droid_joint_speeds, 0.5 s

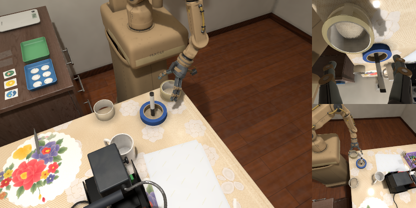R joints -22 57 106 -61 49 55, 332 -12 80, -1 -55 -84, 100 -4 1, 106, tips 0 -68 119, 10 67 121, -10 67 121. Torso joints 475. Camera 883 -314 738, -58 26 -77, 44 90 -2

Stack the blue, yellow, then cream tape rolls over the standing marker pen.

[-0.24, -0.02, 0.04, 0.15, 0.04, 0.09, 0.00, 0.000, 0.000, 0.000, 0.000, 0.000, 0.000, 0.000, 0.000, 0.000, 0.000]
